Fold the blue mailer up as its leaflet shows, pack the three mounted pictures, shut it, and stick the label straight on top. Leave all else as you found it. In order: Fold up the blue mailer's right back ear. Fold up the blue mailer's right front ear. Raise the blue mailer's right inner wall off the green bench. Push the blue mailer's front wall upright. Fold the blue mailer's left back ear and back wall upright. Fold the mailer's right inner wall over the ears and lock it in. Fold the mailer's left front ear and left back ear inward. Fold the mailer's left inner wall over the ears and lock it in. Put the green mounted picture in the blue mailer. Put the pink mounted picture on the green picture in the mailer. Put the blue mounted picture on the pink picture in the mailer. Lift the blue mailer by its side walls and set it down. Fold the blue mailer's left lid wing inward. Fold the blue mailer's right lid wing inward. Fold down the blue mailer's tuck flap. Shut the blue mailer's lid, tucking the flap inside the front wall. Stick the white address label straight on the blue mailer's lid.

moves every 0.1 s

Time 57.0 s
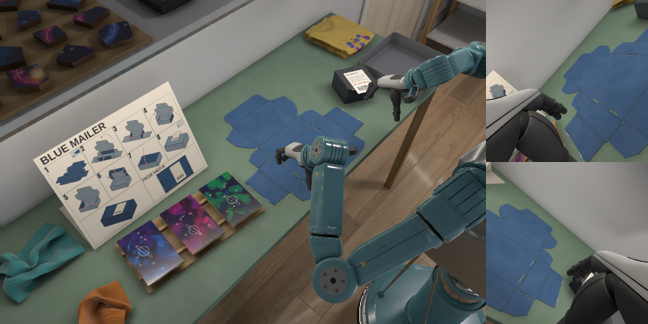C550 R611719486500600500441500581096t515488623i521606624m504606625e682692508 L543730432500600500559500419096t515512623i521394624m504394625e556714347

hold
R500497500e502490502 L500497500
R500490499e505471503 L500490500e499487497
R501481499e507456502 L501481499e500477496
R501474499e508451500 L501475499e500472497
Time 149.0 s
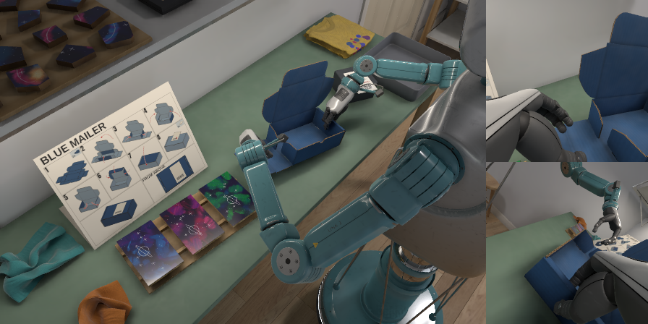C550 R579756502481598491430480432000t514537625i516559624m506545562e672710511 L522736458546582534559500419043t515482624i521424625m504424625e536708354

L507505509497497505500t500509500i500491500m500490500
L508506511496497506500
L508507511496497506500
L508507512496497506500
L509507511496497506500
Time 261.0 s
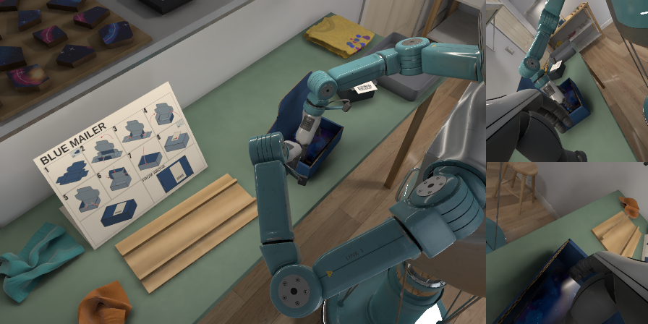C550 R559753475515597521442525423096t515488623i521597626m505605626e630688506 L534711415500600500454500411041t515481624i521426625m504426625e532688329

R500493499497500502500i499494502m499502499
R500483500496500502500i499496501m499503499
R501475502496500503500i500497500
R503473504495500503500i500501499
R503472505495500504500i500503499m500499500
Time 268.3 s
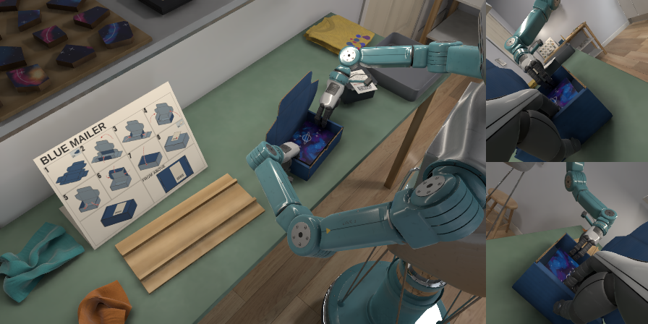C550 R575753503488598483442479421004t515537624i521556625m503556625e657694513 L543760461512598517442521421004t515463624i522444625m504443625e546710370

R499492498503500498500 L499500499503501497500
R497485496506500496500 L499500498506500496500
R496482494508500495500e498485509 L499500497508500495500
R495481494508500495500e495484508 L498500497508500494500
R495482494507501495500 L498500498507500494500
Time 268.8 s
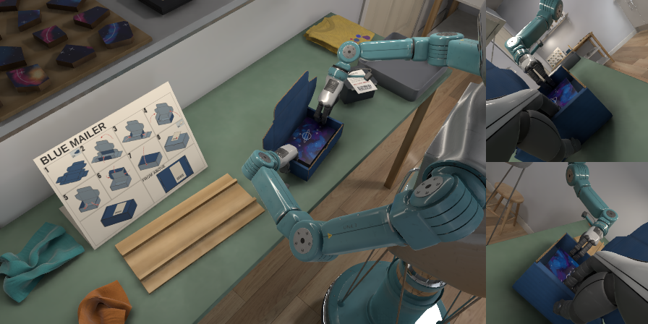C550 R573746502495600494441492419004t515537624i521556625m503556625e656688517 L543760460520594527444533424004t516463624i522444625m504444625e548712368

R495482493507500495500 L498500498507500495500
R495483492507500494500 L499501497508500495500
R494483492507500494500 L498500497508500495500
R494484492507500495500 L499501498508500494500
R494484491507500495500 L499501498507500494500
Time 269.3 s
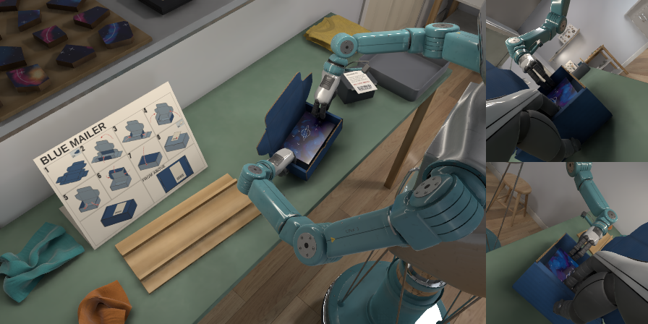C550 R571738498506600507441509420004t515537624i521556625m503556625e650682518 L542760459529587540448549430004t516463624i522444625m504444625e550714368

R494485491508500495500 L498500498507500495500
R494486491507500495500 L498500498507500495500
R496491494504500497500 L500501499505500497500
hold
hold
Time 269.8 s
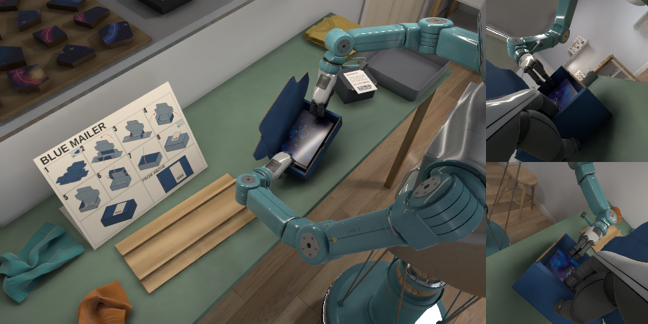C550 R569732495512598517442521421004t515537624i521556625m503556625e645678518 L542760459535581548452559435004t516463624i522444625m504444625e552715369

L500499500
hold
hold
hold
L499499499t501491497i499506498m500503499
L499498498t500499500i500501500m500501500
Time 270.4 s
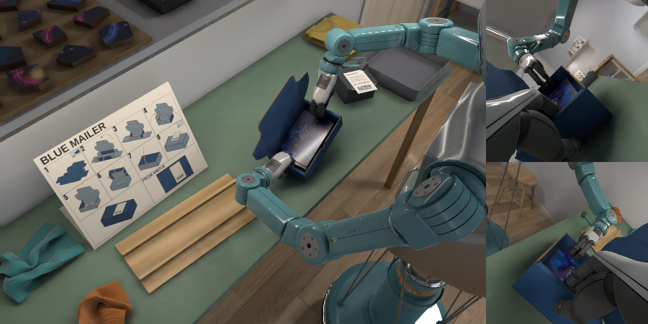C550 R569732495512598517442521421004t515537624i521556625m503556625e645678518 L542760459535581548452559435005t516464624i521444625m504444625e551715369

L499498498t500501500i500499500m500499500
R500500500 Lt500501500i500499500m500498500
R502504503498500502500 L500499500498500501500t500502499i500498499m500497499
R504508506495500504500 L501498501495500503500i500498500
R507513509493500505500 L502498503492500505500t500502500i500498500m500498500
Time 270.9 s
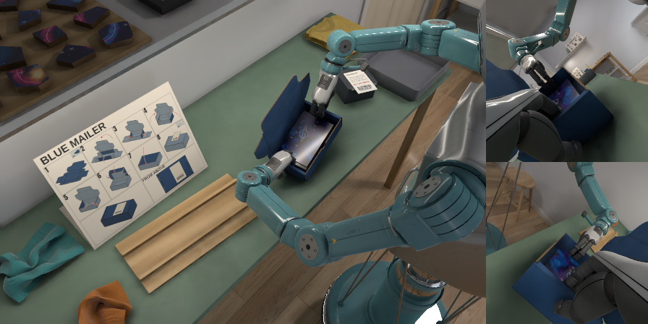C550 R570735497509599512441515420004t515537624i521556625m503556625e647680518 L542759458532584543450554432011t515467623i522441625m504441625e551715368

R508517511491500506500 L502499503491500506500t500500501i500499500m500498500
R508519511490500507500 L502499503491500507500
R507519510491500507500 L502499503491500507500t500499500
R506519509491500507500 L503499503491500507500m500499501e491493500
R506520508491500507500 L503499503491500507500
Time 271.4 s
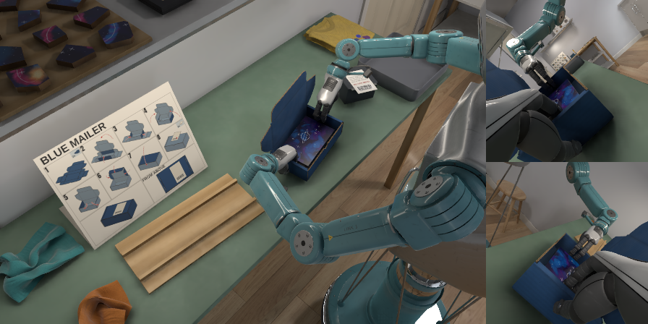C550 R573745501496600495441493420004t515537624i521556625m503556625e655687517 L543759460520594528444535425012t515466624i522440625m504439625e548712367

R505519507491500506500 L502500503491500506500
R504517506492500506500 L502500503492500505500
R503513504494500505500 L502500502494500504500m500501500
R502509502496500503500 L501500502496500503500i500501500
R501504501 L500500501498500502500
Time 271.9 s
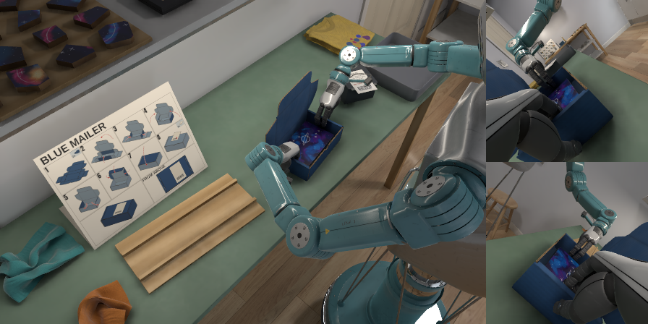C550 R575753503488598483442479421004t515537624i521556625m503556625e657693514 L543759461513598517442521421011t515466624i522440625m504440625e545710369

hold
R500500500
hold
R500500500t501514495i499490496m501494497 L500499500
R501501501t500505499i500497499m500498499 L500497500
R501502502t500499500i500501500m500501500 L500494500
R502504502t500499500i500501500m500501500 L500488500
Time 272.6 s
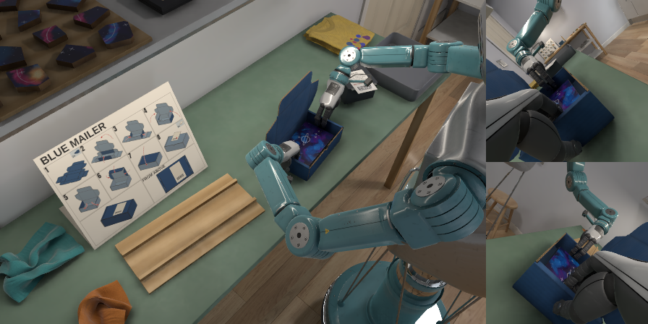C550 R575753504488598483442479421007t515536625i521558626m503558626e657694514 L543758460512598517442521421011t515466624i522440626m504440625e545709369

R502506502t500498500i500501500m500501500 L500483500
R502506502t500497500i500501500m500502500 L500478500
R501505501t500494500i500505499m500505499e499499501 L501474500
R500503500t500496500m500505499 L500472500
R499502499i500504499m501503499 L500472501
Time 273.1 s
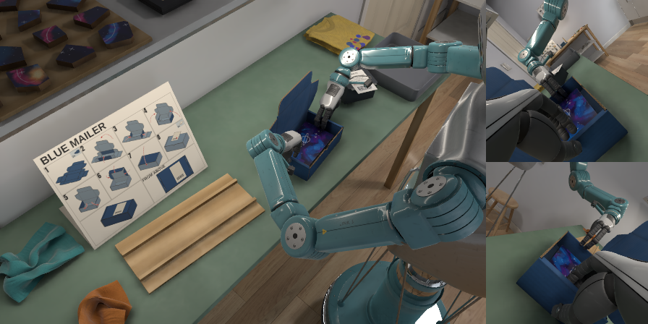C550 R575755504488598483442479421017t515531625i521562625m503563625e657694514 L543745460512598517442521421011t515466624i522441625m504440625e542707367

Ri499503500m501500500 L500475501t500501500i500499500m500499500
R499500498 L500479500i500498500
R499497499 L500484500
R500493500 L500489500
R500484501i501499501
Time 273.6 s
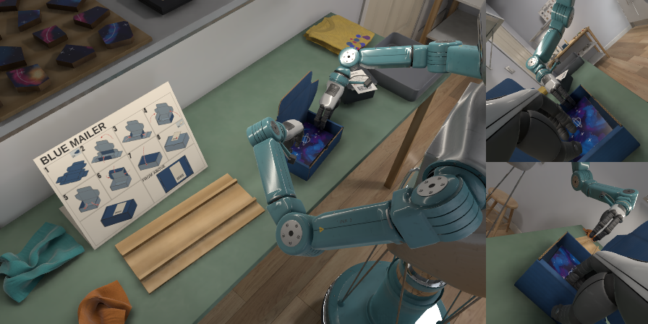C550 R575754504488598483442479421018t515531625i520565625m504563625e657693514 L543735461512598517442521421013t515467624i522439625m504439625e539704368

R500476500 L500498500
R500470500
R500467500
R500469500
R500474500
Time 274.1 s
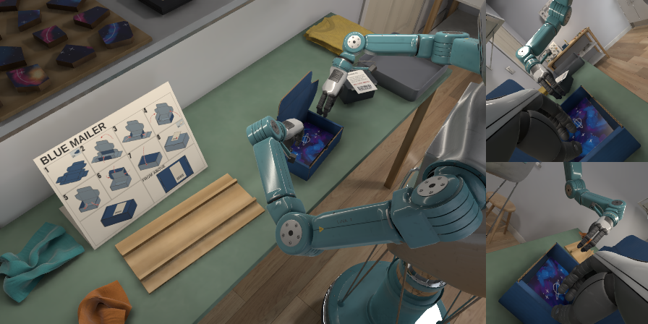C550 R575739504488598484442480421018t515531625i521564626m504563625e660688517 L543735461512598517442521421014t515467624i522439625m504439625e539704368

R500486500
R500495501
hold
R500500500
R499497502499502500500t500498500i500501499m500502500 L498499500499499499500t500503500i499497500m500497500
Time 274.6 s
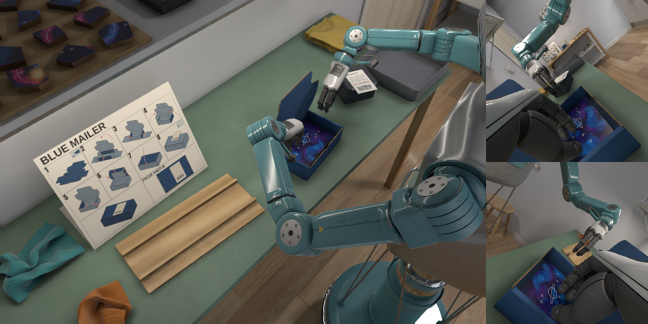C550 R575735504488598483442479421018t515531625i521564626m504563625e661686518 L543735461512598517442521421014t515467624i522439625m504439625e539704368

R497481515493510498500t500492500i500507499m500508500e502490504 L488495500499490493500t500506500i499494500m500494500
R496465529486519495500 L477490501499480487500i500495500
R496462531483523494500 L472488500499476484500
R497469526483524494500 L472487500499475484500
R498478519483524494500 L472487500499475484500
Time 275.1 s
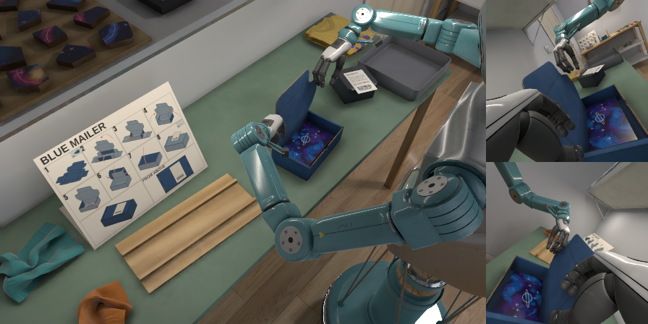C550 R573719516486592463416469455033t515523625i521571625m504571625e663681520 L531729461529593523482529406025t515473624i521433625m504433626e538703364

R499486513483524493500 L472487500499475485500
R499490510483524493500 L474487499499475485500
R500490510484525494500 L477488496500475484500
R500490510484525494500e521493502 L484488491500475484500
R500489510483524494500e520491502 L490487487499475484500m499499500
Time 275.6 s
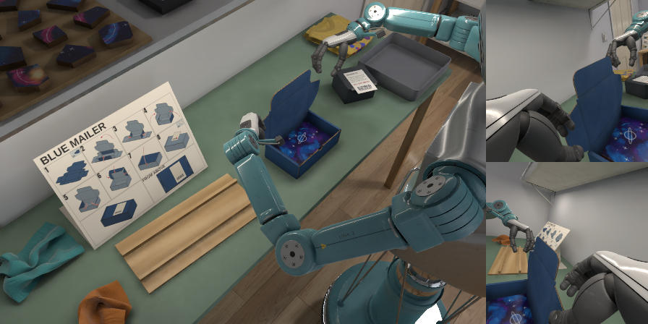C550 R573712521475579444404474506033t515523625i521571625m504571625e672679521 L520722459541583538534525409025t515473624i521433625m504433625e538704358

R500489510483524494500e519491502 L493487486499475484500m500499500
R500489509483524494500e519490501 L494488485499475484500
R500489509483524495500e518488501 L494488485499475484500
R500492507484523495500 L495489487499476484500
R494501498487519495500 L501500497500481487500
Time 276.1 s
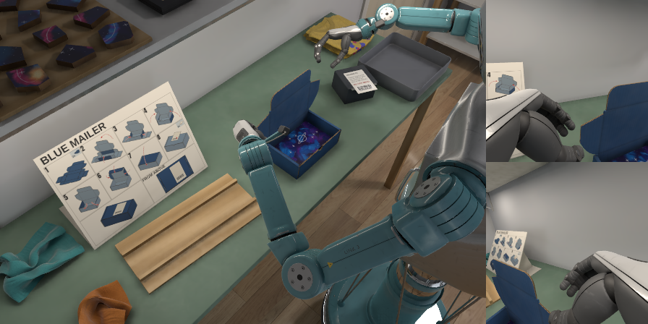C550 R572707525456564437415493552033t515523625i521571625m504571625e682673522 L517715453542572556575507434026t515473624i521433625m504432626e541708347

R489509490491513496500 L507510507500487491500
R491508491495507498500 L506510508
L502503503500498499500
hold
L501500500
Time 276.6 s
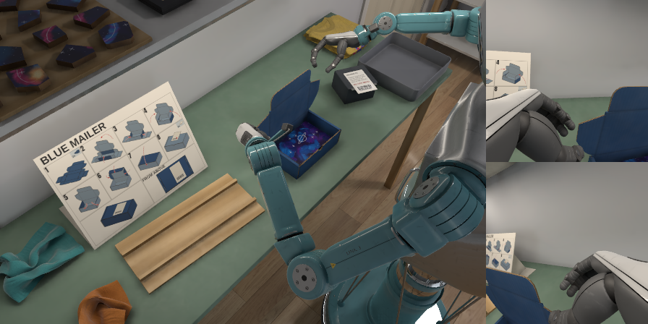C550 R569709522452562437420498559033t515523625i521571625m504571625e681672522 L519718455541569559581503441026t515473624i521433625m504432626e544711348

R500501500 B501501500
B509503496
B520505491
B526506488
B521505491
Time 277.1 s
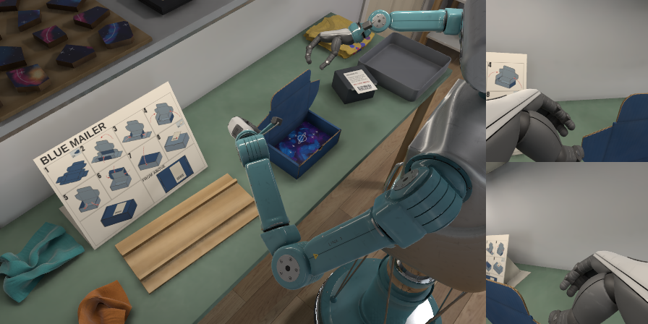C550 R563710528451562439421498562033t515523625i521571625m504571625e677672524 L512718462543569558579502439026t515473624i521433625m504432626e537711353

hold
hold
hold
hold
hold
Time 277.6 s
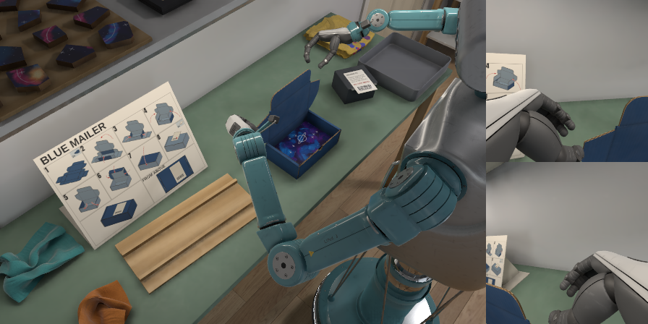C550 R563709528451562439421498562033t515523625i521571625m504571625e676672525 L512718463543569558579502438026t515473624i521433625m504432626e534711355

hold
hold
hold
hold
R502506490500503499500t501506500i500497500m500496500 L502505505499504499500t500497500i500505500m500505500
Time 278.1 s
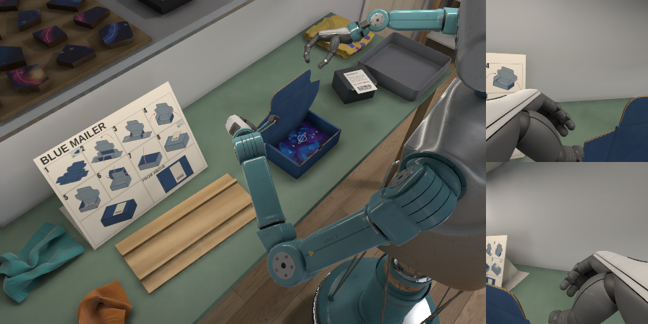C550 R563710528450562439422498562033t515523625i521571625m504571625e676672525 L512718463544569558578502438025t515473624i521433625m504432626e534711355

R505511479499507499500m500495500 L504510509499509499500t500496500
R506512474499508499500t500506500i500497500m500495500 L505512511499510499500i500505500m500506500
R501514474499505499500t500505500i500497500m500495500 L506513511499509499500t500497501i500506500m500506500
R490518476499502500500t500504500i500497500m500495500 L508515512499507499500t500497501i500505500m500506500
R483522478499501500500t500504500i500497500m500495500 L509515512t500496500i500506500m500506500
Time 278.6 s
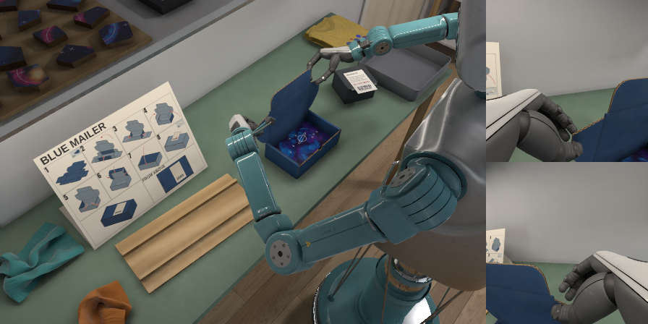C550 R562718515446562443428500569018t515532625i521566625m504563625e678672524 L516725468554569548568499426011t515468625i521442626m504442626e533710361

R480522479t500505500i500497501m500495500 L510515511500501500500t500494500i500506500m500506500
R485517484t500505500i500496501m500495500 L508511507t500494500i500506500m500506500
R493508493t500505500i500495500m500495500 L505505503t500494500i500505500m500505500
Rt500505500i500493500m500495500 Lt500494499
Rt500505500i500493500m500495500 Lt501488495i499509496m500504497
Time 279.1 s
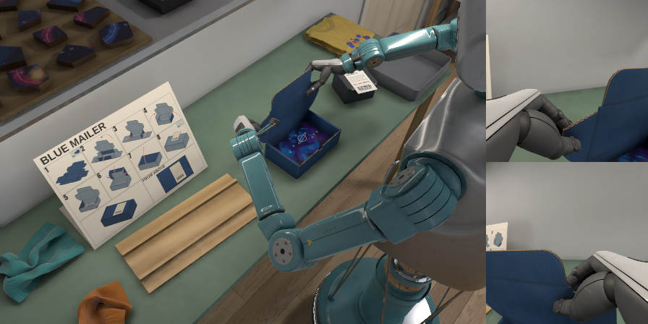C550 R557724509446562443428501569004t515538625i521559626m504555626e672680523 L519729471554569548567500426000t515462625i522447626m504448626e535712363

Rt500505500i500494500m500495500 Lt503477490i498516492m500508495
Rt500500499i500493499m500499499 Lt504468483i497522488m501511493
Rt501513495i499492496m500496497 Lt504469484m501510494
Rt502525489i498487493m500492495 Lt504469485
Rt504534483i498482490m500489494 L502500498499491500500
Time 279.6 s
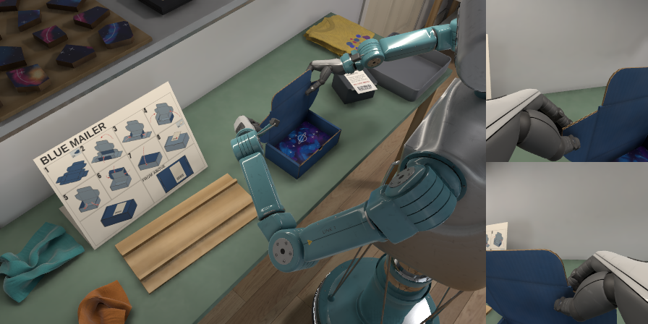C550 R557724509446561443428501569000t515541624i520553625m504553625e672680523 L519729471553569549569499427000t516461624i522449625m505449625e535712363

Rt504532484 L507501495499476500500
L511500492500468500500
L511500493500470500500
L510500496500474500500
L510500497500477500500
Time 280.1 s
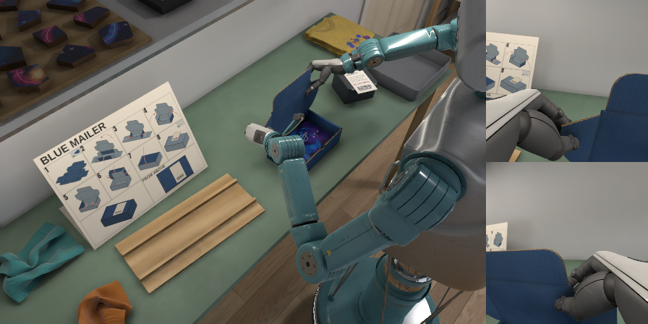C550 R557724510446562443428500569000t515541624i521553625m502553625e672680523 L523729468523570568595499469000t514460624i522449625m505446626e552723362

L511500497500479500500t505471486i497521490m500514493e529512512
L512501499499480500500e520507511
L512501501499481500500e515504512
L514501502500481500500e514503515
L514502504500481500500e512502518
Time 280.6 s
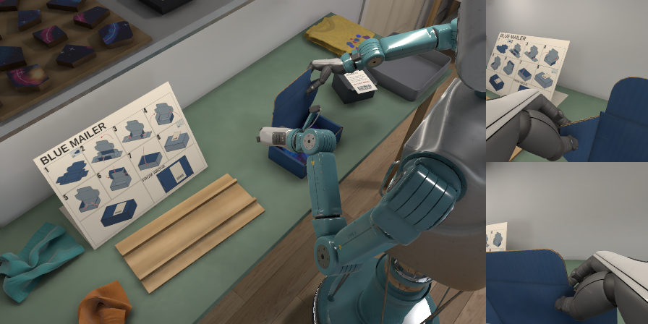C550 R557724510446562443428500569000t515541624i521553625m502553625e672680523 L527729467496570572600500506000t513459624i521449626m501446626e563727368

L514502505500482500500e510500521
L514502507499482499500e508497524
L514502509499482499500e510496528
L512502510500482500500e512495529
L511502511500483500500e508494529
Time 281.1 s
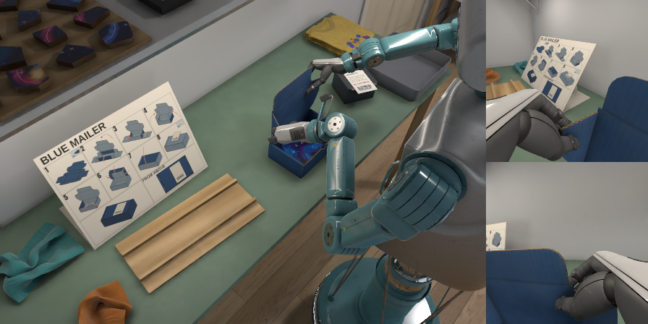C550 R558724510445562444428500570000t514541624i521553625m502553625e672679523 L532729469471569566592500540000t515460624i521448626m502449625e568726380

L509502511500485499500i498522488e502491528
L508502510499486499500e499490526
L506502508499489499500t505470485i498523488m503510495e499491521
hold
hold
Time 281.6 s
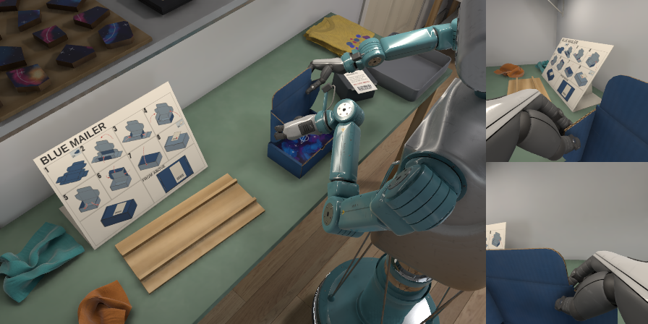C550 R557724511445562444428500570000t515542624i521553625m502553625e672680523 L534729472459570559582500557000t516461624i521448626m505450625e569722391

hold
Lt501483493i499513494m500505497
Rt504530484m503488494 L501501503500501500500t500498500i500501500m500501500
Lt500501500i500499500m500499500
Lt500501500i500499500m500498500
Lt500501499i500499499m500498499
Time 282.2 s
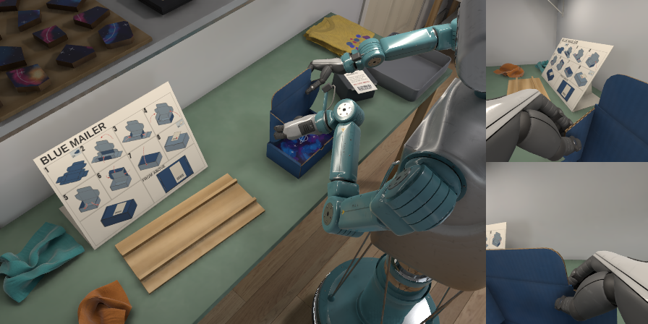C550 R557724510445562443428500570000t515542624i521553625m505553625e672680523 L534729472459569559582500557001t516463625i521445626m505448625e569722391

Lt500502499i500498499m500498499
Lt500507500i500492499m500490500
Lt499513500i500485498m499485500
Lt499516500i499480498m499479500
Lt499513500i499480498m499481499
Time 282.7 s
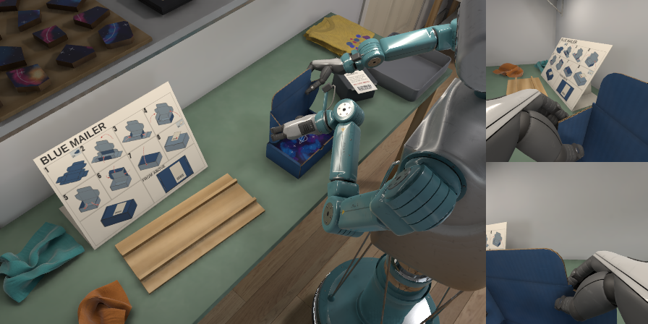C550 R557724510445562443428501570000t515542624i521553625m505554625e672680523 L534729472460570559583500556029t515475624i521430624m504431625e569722391

Lt500507500i500492500m499484498
Li501501501m499490499
L500499498500502500500i501505502m500495500
L498497493500506500500m501505501e484501487
L496496489500511500500i500503501m501509502e475501479
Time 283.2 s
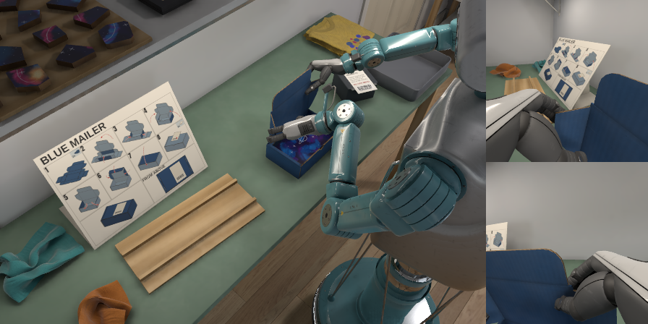C550 R557724510445562443428500569000t515542624i521553625m505554625e672680523 L534728471462570561585500553047t515482624i521423625m504416624e566722389

L494494487500514500500e476502474
L493492485500516499500i500501500m500505501e478502470
L492489483500519500500
L491488482500522500500
L490487482500523500500e478496458
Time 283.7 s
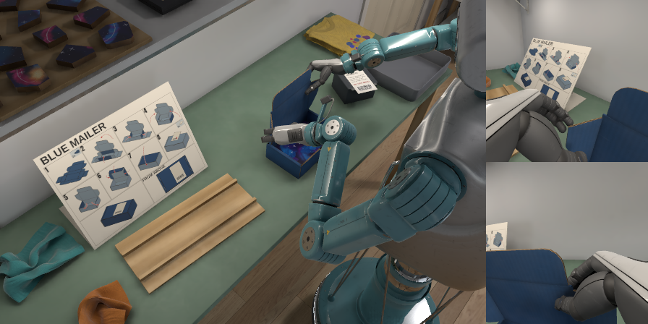C550 R557724510445562443428500569000t515542624i521553625m505554625e672680523 L531724463484570570597500523042t515482624i521425626m504425625e553723371

L490489486501523500500
L490494495502523499500
L489499502502522499500
L488500505503522499500
L488501505503522499500
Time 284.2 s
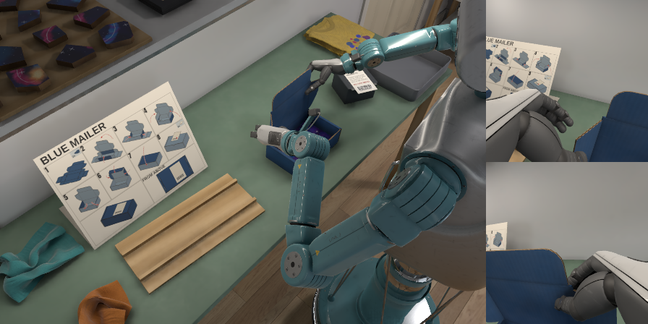C550 R557724510445562443428500569000t515542624i521553625m505554625e672680523 L527721461515568572598499481042t515482624i521425626m504425625e541716354

L488501505503522499500
L488500505503522498500
L488500505503522498500
L488501506503522499500e473470495
L488501506503522499500e475470501
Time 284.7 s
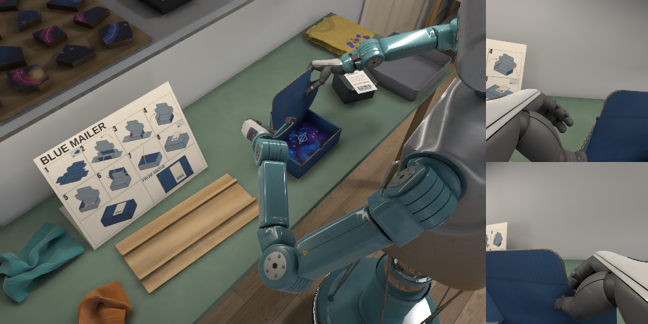C550 R557724510445562443428500569000t515542624i521553625m505554625e672680523 L522721464545564563582499443042t515482624i521425626m504425625e528703348

L488500505502517499500e482477505
L493500503501508499500e491488504
hold
Rt503530485i498482492m499487493 L500501500500500500500
hold
